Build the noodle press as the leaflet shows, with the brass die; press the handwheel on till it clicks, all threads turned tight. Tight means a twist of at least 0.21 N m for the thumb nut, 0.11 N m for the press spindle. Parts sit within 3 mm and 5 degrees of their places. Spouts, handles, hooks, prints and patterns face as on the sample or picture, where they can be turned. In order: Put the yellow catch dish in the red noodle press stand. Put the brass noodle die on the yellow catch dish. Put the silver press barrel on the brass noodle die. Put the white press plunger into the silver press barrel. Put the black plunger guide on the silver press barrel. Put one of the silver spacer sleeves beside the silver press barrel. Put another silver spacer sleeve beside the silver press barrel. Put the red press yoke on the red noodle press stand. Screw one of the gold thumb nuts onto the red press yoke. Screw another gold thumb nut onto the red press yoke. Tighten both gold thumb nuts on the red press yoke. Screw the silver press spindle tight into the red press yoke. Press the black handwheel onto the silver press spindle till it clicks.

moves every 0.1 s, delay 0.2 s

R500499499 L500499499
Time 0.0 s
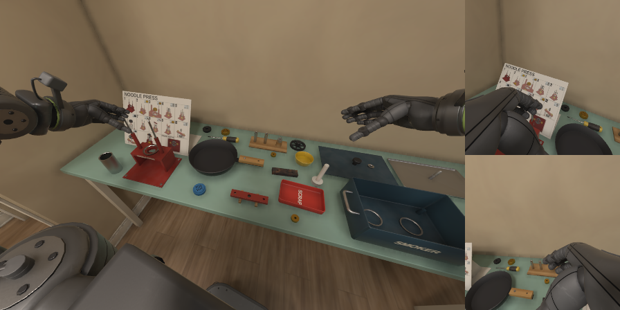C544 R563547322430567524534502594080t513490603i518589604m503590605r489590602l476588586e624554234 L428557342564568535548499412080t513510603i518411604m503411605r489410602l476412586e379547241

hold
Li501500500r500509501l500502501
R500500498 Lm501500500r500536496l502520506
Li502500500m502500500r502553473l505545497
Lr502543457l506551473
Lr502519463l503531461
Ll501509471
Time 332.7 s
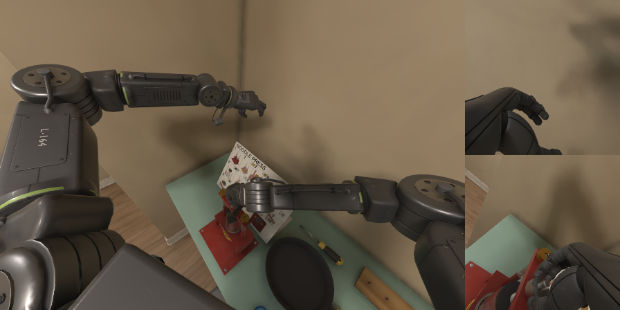C544 R501628319500600499457501590021t511523604i520556605m505557605r492535548l482534543e584563281 L518574378527579555404527508041t512487605i520434606m505434605r492466555l482467550e420533322

hold
hold
hold
hold
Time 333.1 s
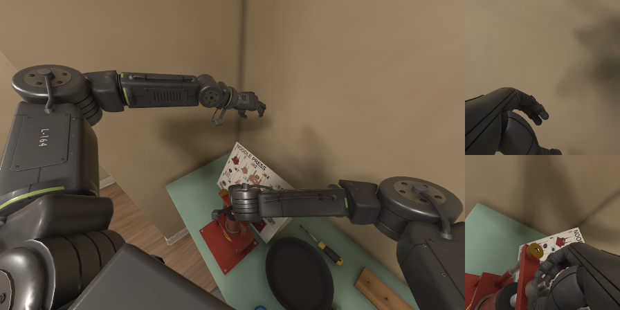C544 R501628319499600500484500599021t511522605i520556605m505556605r492536547l482535542e579567282 L518574378527579555404527508041t512487605i520434606m505434605r492466555l482467550e420533322

hold
R501499499500495500500t502510498i499495499m500496499
R501499499500488500500t500502500i500499500m500499500e508492498
R501499499500473500500t500499500i500501500m500501500
R500499499501458500500t500499500i500501500m500502500
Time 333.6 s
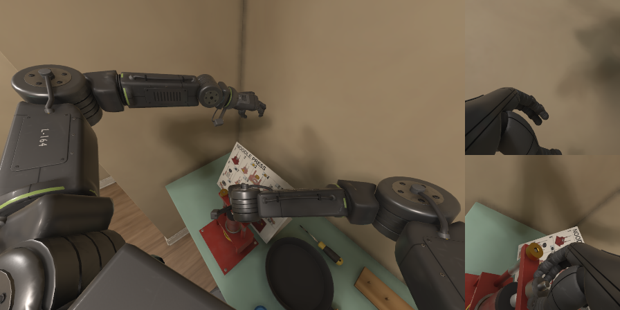C544 R501628319499600500484500599021t511522605i520556605m505556605r492536547l482535542e578567283 L518574378527579555404527508041t512487605i520434606m505434605r492466555l482467550e420533322

R501500498500448500500t500499500i500502500m500502500e517472495
R501499498500444500500t500499500i500502500m500502500
R502499498500446501500
R501497500501451501500
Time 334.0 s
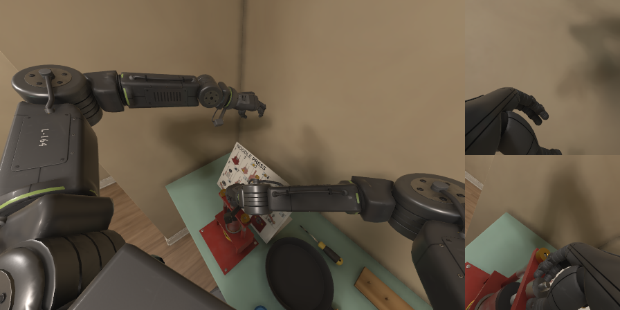C544 R501628319500600499448501585025t512520605i520558606m504558605r492536547l482535542e584562281 L518574378527579555404528508041t512487605i520434606m505434605r492466555l482467550e420533322

R500497502502453502500e497498502
R500497503502452501500
R500498500501448502500m500499500r500500501l500499502
R501498497500443502500r500500503l500499503
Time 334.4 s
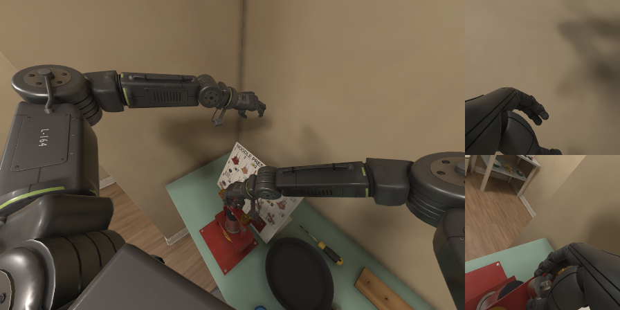C544 R501628319502600499410502543028t512519605i520559606m504560605r492536547l482535542e583551282 L518574378527579555404528508041t512487605i520434606m505434605r492466555l482467550e420533322

R500498496499444503500r500499503l500499502
R499498497500452502500r500500503l500500501
R499498497500464502500r500500502l500500501
R499499497500479501500r500500502
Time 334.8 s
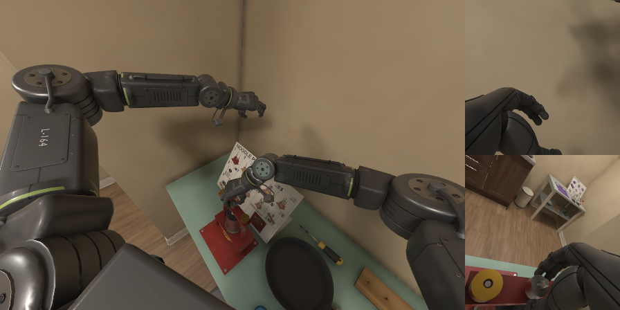C544 R501628320501600500401501485028t512519605i520560606m504559605r492535550l482534545e580565282 L518574378527579555404527508041t512487605i520434606m505434605r492466555l482467550e419533322

Rt501500500m501500500l500500501
Rr500500502l500500501
Rl500500501
R501499499r500499501l500500501
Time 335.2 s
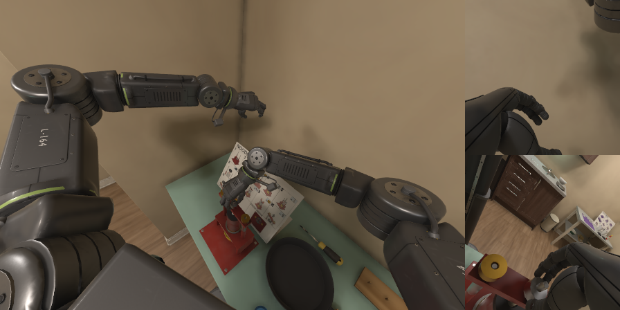C544 R501628319499600500410499455028t512519605i520559606m505559605r492535552l481534546e575569283 L518574378527579555404528508041t512487605i520434606m505434605r492466555l482467550e420533322

Rt500504500i500497500m500498500r500499502l501499504e499495501
Rt500507500i500494500m500495500
Ri500493500m500495500
R501500498501502500500t500501499i499498499
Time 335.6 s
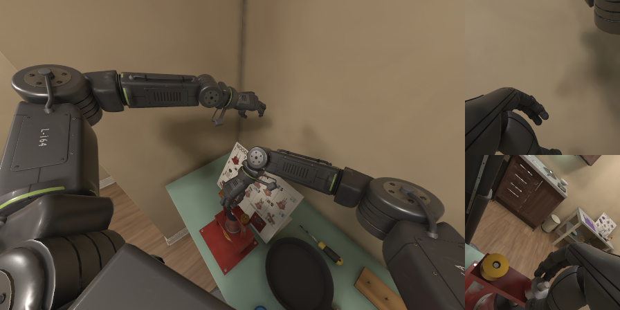C544 R501628319499600500411499455026t512520605i520559606m505559605r492534554l482534548e574569284 L518574378527579555404527508041t512487605i520434606m505434605r492466555l482467550e420533322

R501500498500504500500t501509498i499496499m500498499l500500499
R501500499500512500500t501515496i499494498m500495498r500500498l500500498
R501500499500521500500t502519495i499491498m500493497
R501500498500533500500r500500498l501500498
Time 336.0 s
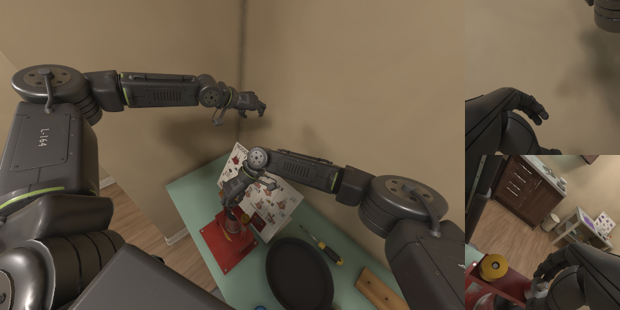C544 R501628319499600500410500456023t512521605i520556606m505556606r492534555l482533550e575568284 L518574378527579555404528508041t512487605i520434606m505434605r492466555l482467550e420533322

R501500498500543500500i498491497r499500498l501500498
R501500499500549500500m499493497r499500498e521468494
R500500499500551501500r500500498l500500498
R501499498500550501500e502457501
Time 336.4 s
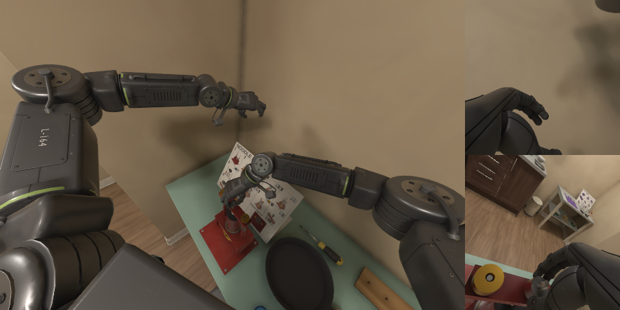C544 R501628320500600500401501487021t512522605i521556606m506556605r492534553l483533548e581565282 L518574378527579555404527508041t512487605i520434606m505434605r492466555l482467550e420533322

R500499497499548502500r500500498l500500498e506485498 Le501502501
R500499497499548502500e510519494
R500499498500551502500r500500498l500501498e507532495
R500499499502554501500
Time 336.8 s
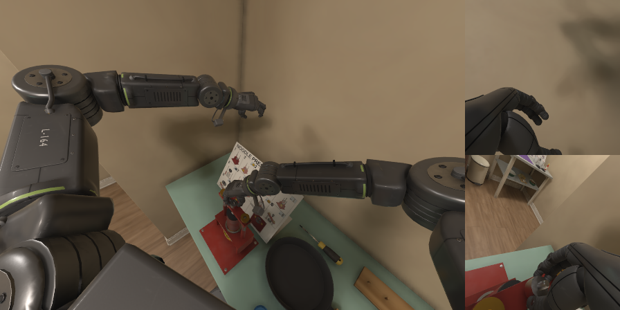C544 R502628320502600500409501541021t512523605i521556605m505556605r492534550l482533546e584553282 L518574378527579555404528508041t512487605i520434606m505434605r492466555l482467550e420533322

R500499499502555501500 L501498496
R500498499502552501500t505516495r500501499l500501499e483524505
R500499500501544501500e480515507
R500499500501532500500
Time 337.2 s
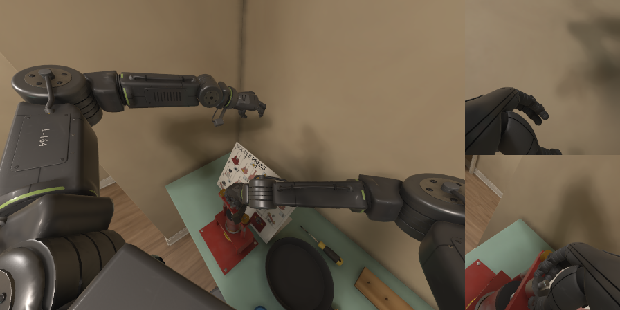C544 R501628319500600499445501584021t511523605i521556605m505557605r492534549l482534544e584563280 L518574378527579555404527508041t512487605i520434606m505434605r492466555l482467550e419533322

R500499499501519500500
Rr499501499
R500499499500504500500
hold
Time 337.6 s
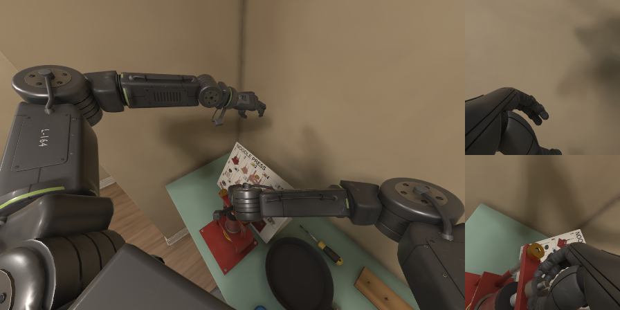C544 R501628319499600500482499598021t512522605i520556605m505556605r492535548l482535543e579567282 L518574378527579555404527508041t512487605i520434606m505434605r492466555l482467550e420533322

hold
R500499499500495499500t504514496i499493498m500495498
R500499499500487499500t501505499i499497499m500498499
R500499499500472499500t500499500i500501500m500501500e515485496
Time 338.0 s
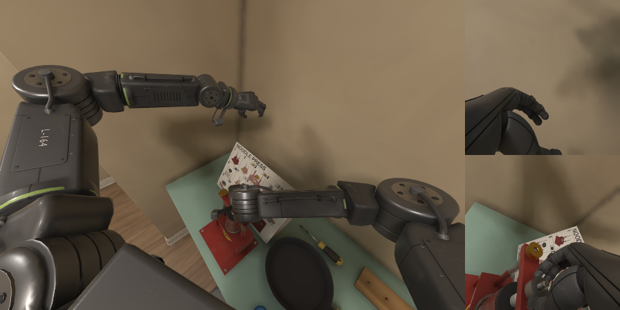C544 R501628320499600500485499599021t512522605i520556605m505556605r491535547l482535543e578568283 L518574378527579555404527508041t512487605i520434606m505434605r492466555l482467550e420533322

R501499499500458500500
R501499498500449500500t500499500i500502500m500502500
R502499498500444500500t499499500i500503500m500502500
R502499498500446501500i500502500m500502500
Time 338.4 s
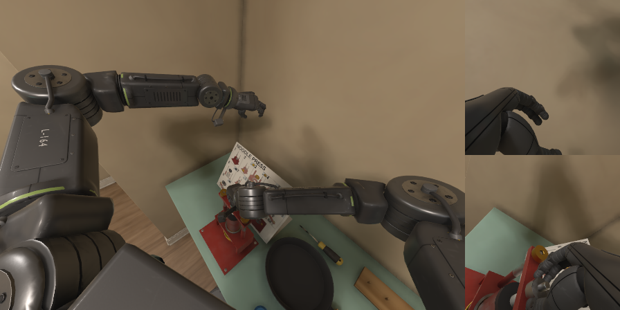C544 R501628319500600500461500592024t512520605i520557605m505557605r491535547l482535543e582564282 L518574378527579555404528508041t512487605i520434606m505434605r492466555l482467550e420533322

R502498500501450501500
R501497502501452501500t500499500e498499501
R500496502501450501500
R500497500500446502500m500499500
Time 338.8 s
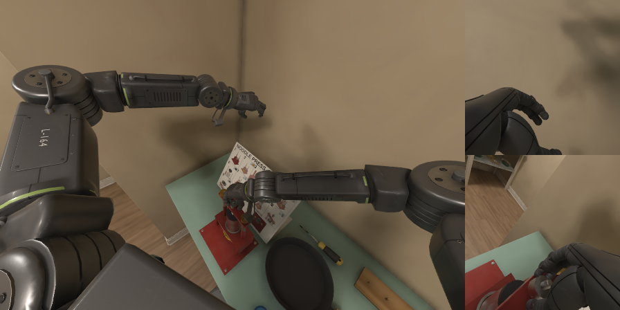C544 R501629319501600499415502553028t511519605i520559605m505561605r491535547l482535543e584554281 L518574378527579555404527508041t512487605i520434606m505434605r492466555l482467550e419533322

R500498498500443503500r500498502l500499503
R499498497500445503500
R499498497500453502500r500500501l500499502e472520508
R499499497500466502500i500499500r500500501
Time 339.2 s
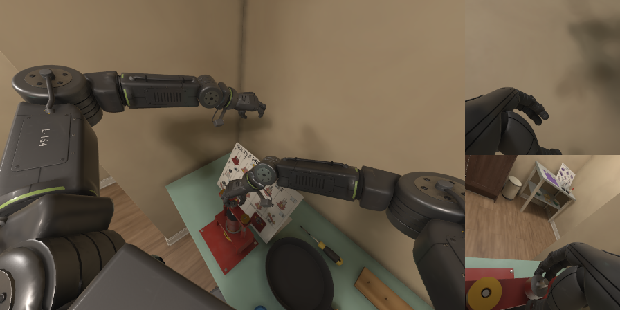C544 R502629320502600500400502499028t511519605i520560605m505559605r491535548l482535544e582564281 L518574378527579555404527508041t512487605i520434606m505434605r492466555l482467550e420533322

R499499497500480501500
Rt501500500r500500502l501500501
Rt501501500r500500502l501499502
Rm501500500l501499502
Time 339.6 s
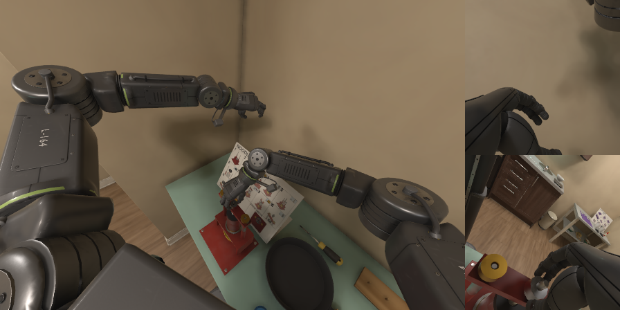C544 R501628319499600500410499457028t511519605i520559605m505559605r491534550l481534546e575569283 L518574378527579555404528508041t512487605i520434606m505434605r492466555l482467550e420533322

Rr500500502l501499502
Rt500504500i499497500m500498500r500500504l500500503
Rt500506500i499495500m500495500
R501499499500501500500t500506500i500495500m500495500
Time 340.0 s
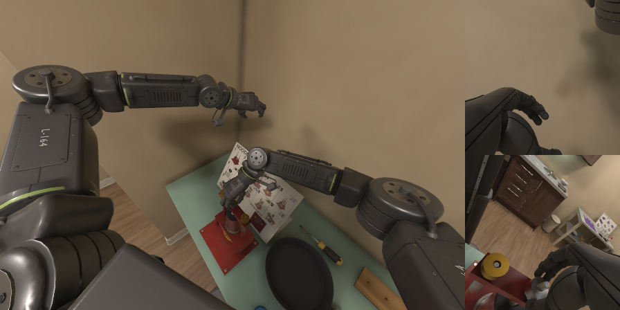C544 R501628319499600500411499455027t512519605i521559605m505559605r491534552l482533548e574569284 L518574378527579555404527508041t512487605i520434606m505434605r492466555l482467550e420533322

R501500498500502500500t500501499i500499500m500497500
R501500498500505500500t501508498i499497499m500498499
R501500498500512500500t501514496i499494498m500495498r500500498l501500498
R501500499500522500500t502519495i499492498m500493497e516493495
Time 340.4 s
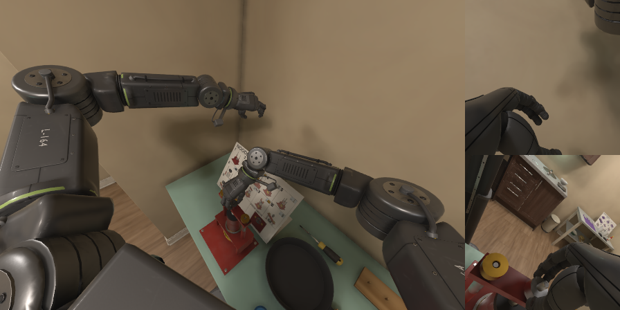C544 R501628320499600500411499455023t512521605i520557606m505557606r491534555l482533550e575569284 L518574378527579555404528508041t512487605i520434606m505434605r492466555l482467550e420533322

R501499499500534500500r500500497
R501499498500544500500t503517495i499492498l501500498
R501499498500549500500r500500498
R500499499500551501500r500500498l500500498e510455500
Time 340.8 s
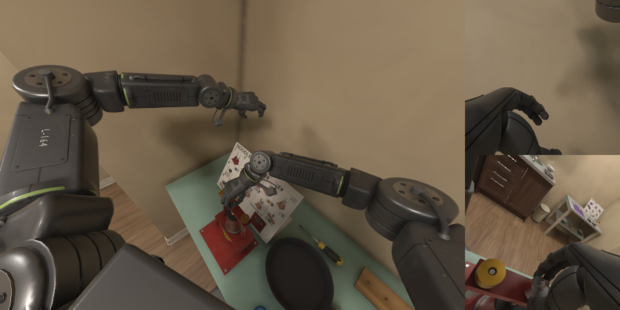C544 R501628320500600500403500475021t512523605i520556606m506556605r491534553l482533548e579567282 L518574378527579555404527508041t512487605i520434606m505434605r492466555l482467550e420533322

R500499498500550501500e505462500
R500499496500548502500t502515495i498491497r500500498l500500498e506489497 Le501502501
R499499497500549502500e508518495
R500499498500551502500r500501498l500501498
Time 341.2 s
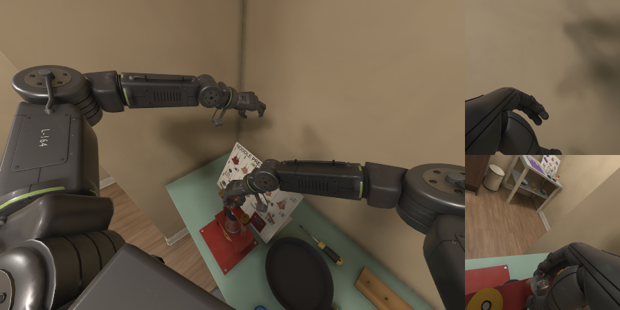C544 R502629320502600501405501530021t513523605i521557606m506556605r492534551l482533546e583555282 L518574378527579555404527508041t512487605i520434606m505434605r492466555l482467550e420533322

R500498499501554502500
R500498499501555501500
R500498499501551501500e480522506
R500498499501543501500r500501499l500501499
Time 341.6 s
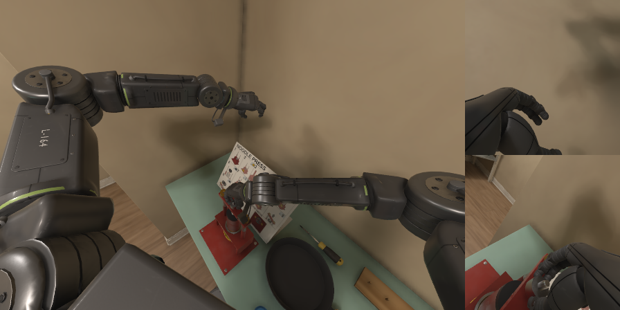C544 R501629319500600499434501575021t512523604i520557605m505556605r492534549l482534544e586562279 L518574378527579555404527508041t512487605i520434606m505434605r492466555l482467550e420534321

R500498499501531500500
R500498499501519500500
Rt504516496r500501499
hold
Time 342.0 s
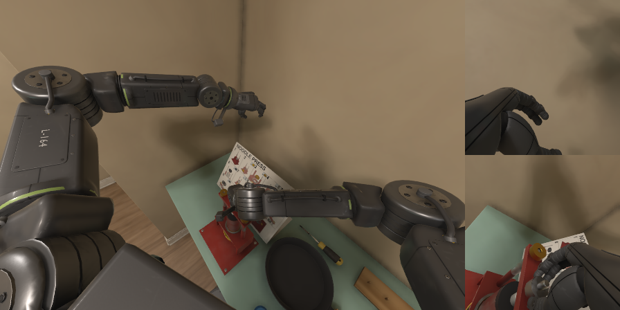C544 R501629319499600500478500598021t511522604i520556605m505556605r492535548l482535543e580569281 L518574378527579555404527508041t512487605i520434606m505434605r492466555l482467550e420534322

hold
hold
R500499499500495500500t503513497i499494499m500495498e503495500
R500499499500487500500t501504499i500498499m500498499e507491499
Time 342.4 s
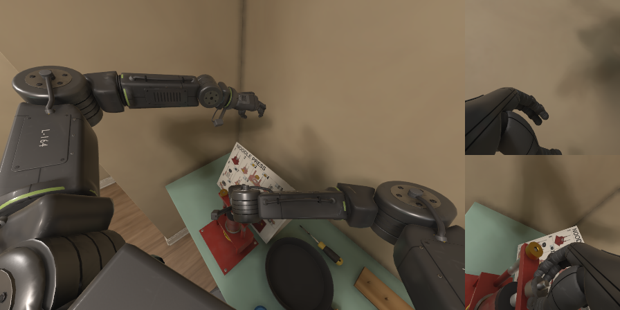C544 R501629319499600501486499599021t512522605i520556605m505556605r492536547l482535543e579570282 L518574378527579555404527508041t512487605i520434606m505434605r492466555l482467550e419534322

R500499499500472499500t500499500i500501500m500501500
R500499499500458499500t500499500i500501500m500502500
R501499498500448500500t500499500i500502500m500502500e518472495
R502499498500444500500i500502500
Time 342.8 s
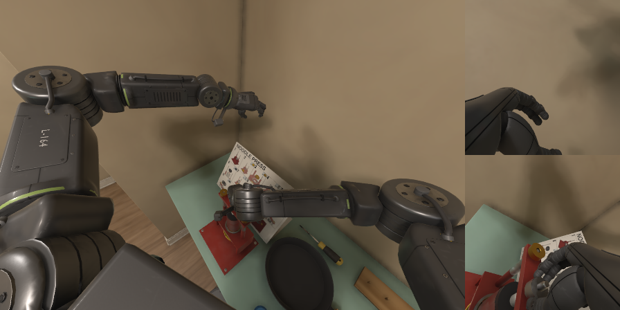C544 R501629320500600500473500596023t512521605i520557605m505557605r492536547l482535543e580567282 L518574378527579555404527508041t512487605i520434606m505434605r492466555l482467550e419534322

R502498498500445501500i500501500m500501500
R502498500501449501500e495469504 Le502500501
R501497502501450502500i500499500e498502501
R500497502501449502500
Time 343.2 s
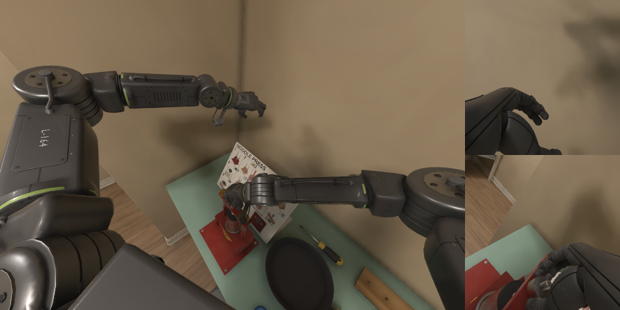C544 R501629319502600499423502564027t512520605i520559605m505560605r492536547l482535543e584557281 L518574378527579555404527508041t512487605i520434606m505434605r492466555l482467550e420534322

R500497500501446502500m500499500
R500498497500442502500
R500498496500446502500
R499498497500454502500
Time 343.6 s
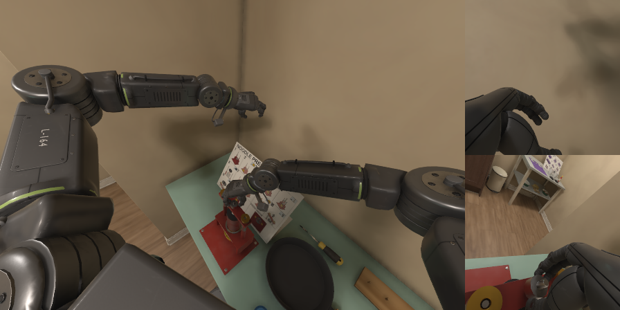C544 R502629320502600500401502514027t512520605i521559605m505559605r492536547l482535543e584560281 L518574378527579555404528508041t512487605i520434606m505434605r492466555l482467550e420533322

R499498497500467502500i499497500
R500499498500481501500
Ri500499500
hold
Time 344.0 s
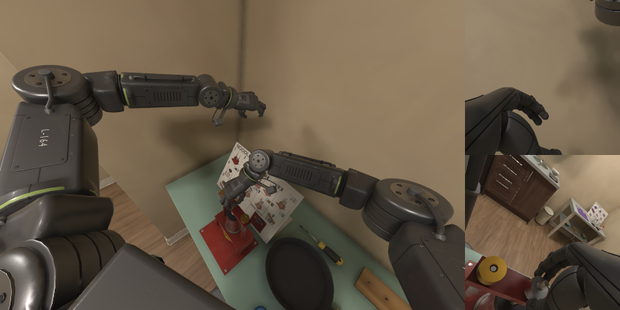C544 R501628319500600500408500461026t512520605i520558605m505559605r492536547l482535543e576569283 L518574378527579555404527508041t512487605i520434606m505434605r492466555l482467550e420533322

Ri500500499
hold
R500499498t501504500m500497500r500498509l501498507
R500499498t501506500i500501501m500495500e499497501
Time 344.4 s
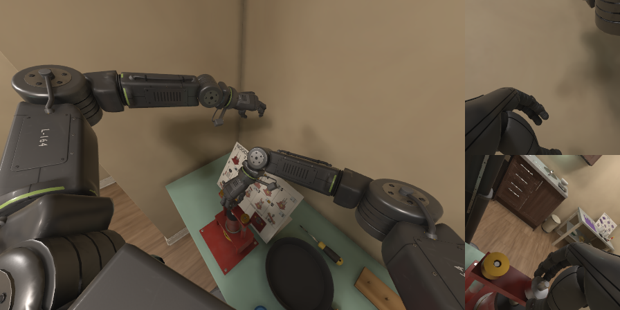C544 R501628320499600500411499454026t512519605i520558605m505559605r492536547l482535543e574570283 L518574378527579555404527508041t512487605i520434606m505434605r492466555l482467550e420533322

R500499498500501500500i500502501m500495500e499497501
R500500498500503500500t500504499i499500500m500499499r500500502
R500500498500506500500t501510497i499496499m500496498r500500499l500500499
R501500498500513500500t501516495i499493498m500494497r500500497l500500498
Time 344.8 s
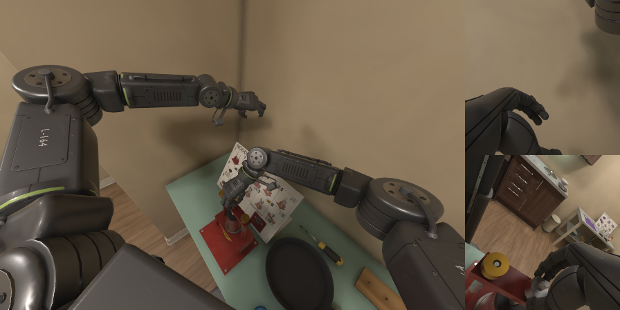C544 R501628319500600500411500455024t512521605i520559606m505557606r492534555l482533550e574569284 L518574378527579555404527508041t512487605i520434606m505434605r492466555l482467550e420533322

R501500498500523500500t502516495m500493497
R500499498500535500500i500494499r500500498l501500498e524488492
R500499498500544500500m499492498r500500498l501501498
R500499498500550501500t502515496r500500498
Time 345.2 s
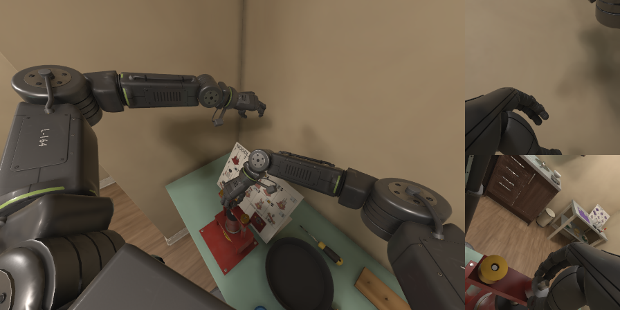C544 R501629319500600500406500466022t512523604i520558605m506557605r492534553l482533548e577569283 L518574378527579555404527508041t512487605i520434606m505434605r492466555l482467550e420533322

R500499498500551501500r500500498l500500498
R500499497500551501500e505464500
R500499496499549502500r500500498l500500498
R499499496500550502500
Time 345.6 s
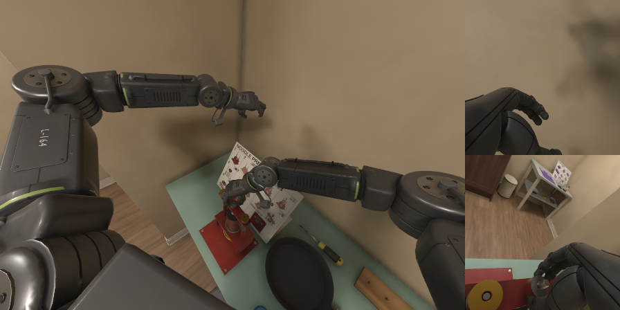C544 R501629320501600501402501518021t512523604i521558605m505556605r492534551l483533546e584559281 L518574378527579555404527508041t512487605i520434606m505434605r492466555l482467550e419533322

R499499498500552502500
R499499499501555502500t504514496i498494498r499501498l500501499
R500498499502556502500
R499498499502550501500e480523506
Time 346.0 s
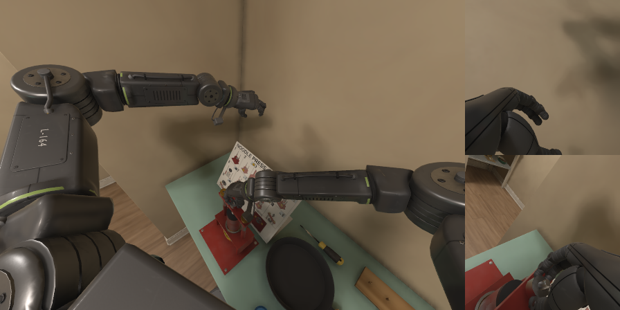C544 R502628319501600499426502567021t510523604i521557605m505557605r492534549l482533544e585557280 L518573378527579555404528508041t512487605i520434606m505434605r492466555l482467550e420533321

R499498499501541500500
R500499500501528500500
R500499500500516500500
Rt505515496r500501499l500501499
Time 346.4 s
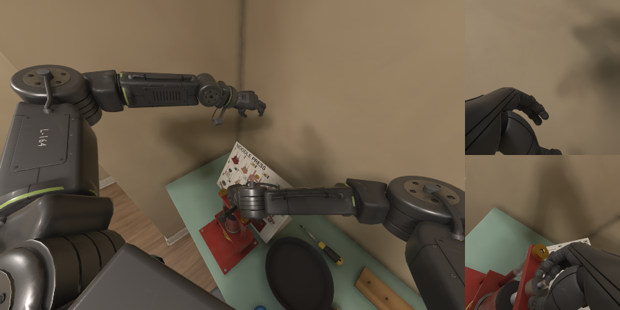C544 R501628319499600500472500596021t511523604i520558605m505556606r491535548l482534543e580566282 L518573378527579555404527508041t512487605i520434606m505434605r492466555l482467550e419533322

hold
hold
hold
R499499499500495500500t503510497i499496499m500496498
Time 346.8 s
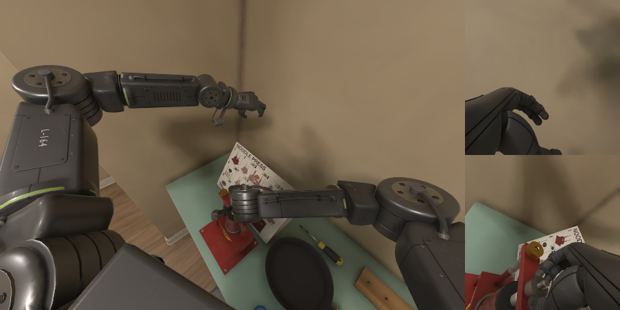C544 R501629319499600500485500599021t512523604i520557605m504556605r491535547l482535543e578568283 L518574378527579555404527508041t512487605i520434606m505434605r492466555l482467550e419533322

R499499499500487500500t501503500i500499500m500499500
R499499499500473500500t500499500i500501500m500501500e515485496
R500499499500459499500t500499500i500502500m500502500
R501499499500449499500t500499500i500502500
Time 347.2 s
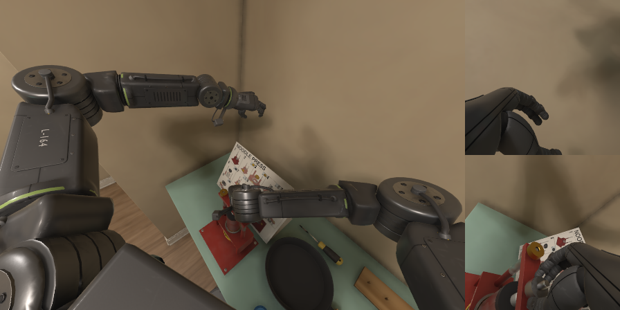C544 R501629319499600500480499598022t512522604i519557605m504556605r491536547l482535542e579567282 L518574378527579555404527508041t512487605i520434606m505434605r492466555l482467550e419533322

R501499498500444500500i500501500
R502498499500446501500i500498500
R502497500501451501500
R501497502501453501500i500498500e498501501
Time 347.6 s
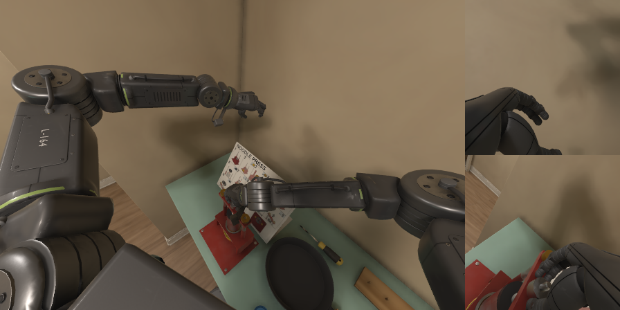C544 R501629319501600499435501576026t512520605i519559605m504559606r491536547l482535542e584559281 L518574378527579555404528508041t512487605i520434606m505434605r492466555l482467550e420533322

R500497502502452501500
R500498500501447502500i500498500
R501498498500443503500e487545502
R500498497499445503500
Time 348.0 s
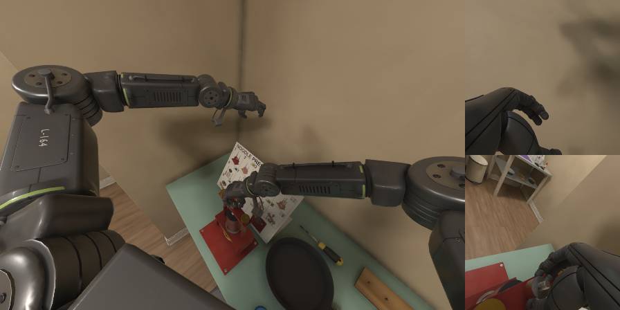C544 R502629320502600500405502531026t512519605i519558605m504558606r491536547l482535542e584555282 L518574378527579555404528508041t512487605i520434606m505434605r492466555l482467550e420533322

R499498497499452502500i500497499
R499498497500464502500i500496499
R500498497500478501500i500496499
hold
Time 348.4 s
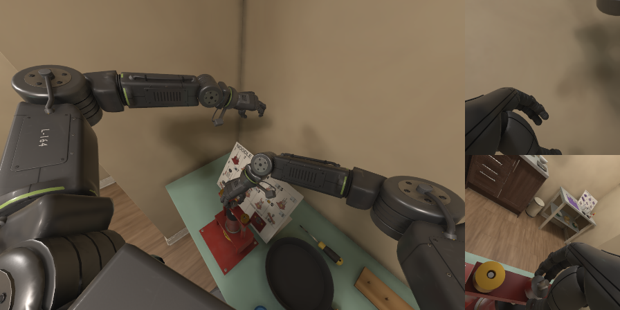C544 R501629320500600500404500472026t512520605i520558605m504558605r491536547l482535542e578567283 L518574378527579555404527508041t512487605i520434606m505434605r492466555l482467550e420533322

hold
Rt500501499i499498499
hold
Rt501503500i500501500m501498500r500498506l501498505
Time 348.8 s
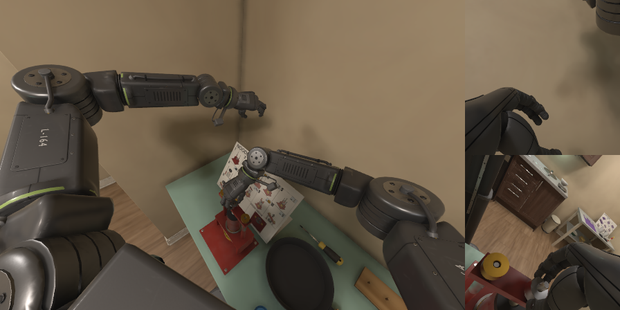C544 R501628319499600500411499454025t512519605i520556605m504558605r491536547l482535542e575569284 L518574378527579555404527508041t512487605i520434606m505434605r492466555l482467550e420533322

R500500499501501500500t501504500i500502501m501495500r500498509l501497508
Rt501499500i500502501m501495500
R501500498500503500500t501503499m500499499
R501500498500504500500t501509498i500497499m500497498r500501499l500501500
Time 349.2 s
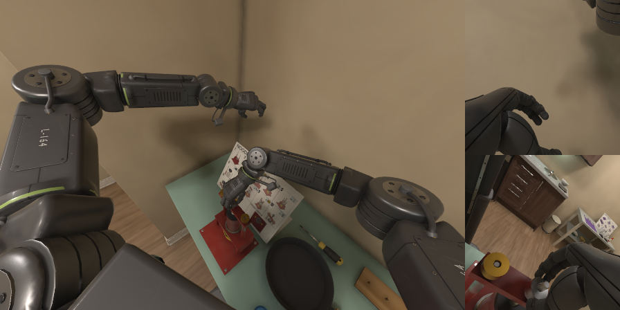C544 R501628319499600500411499454024t512520605i520558605m505557606r492534552l482533547e574569284 L518574378527579555404527508041t512487605i520434606m505434605r492466555l482467550e420533322

R501500498500512500500t501512498i500495499m500496498r500500497l500500498
R501500498500521500500t500509499i500497500l501500498e514493496
R501500498500533500500t501509498m500495498r500500498l501500498
R500500498500543500500t502510497i499497499m500494498r500500498l501500498
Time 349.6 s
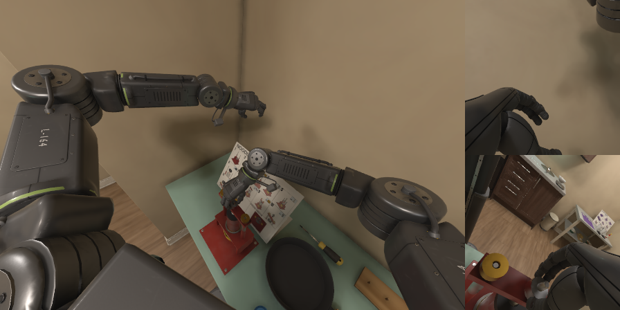C544 R501629319499600500409500459023t512521604i520557605m505556605r491534554l482533549e576569283 L518574378527579555404527508041t512487605i520434606m505434605r492466555l482467550e420533322

R500500498500549500500t502511497i499496499r500500498l500500498e520467495
R500499498500551501500t502513497i499495499m499493498r500500498l500500498
R500499498500549502500t502514497i499494499r500500498l500500498e502456501
R500499496499547502500r500500498e505485498 Le501501501
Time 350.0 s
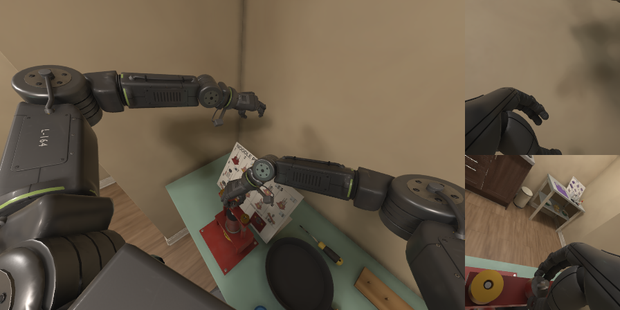C544 R501629320501600501400501501022t512522604i520557605m506556605r492534551l483533547e582563282 L518574378527579555404527508041t512487605i520434606m505434605r492466555l482467550e420533322

R499499496499547502500r500501498l500501498e510519494
R499500498500550502500m500493497e509535494
R500499499501553502500
R500499499502555501500
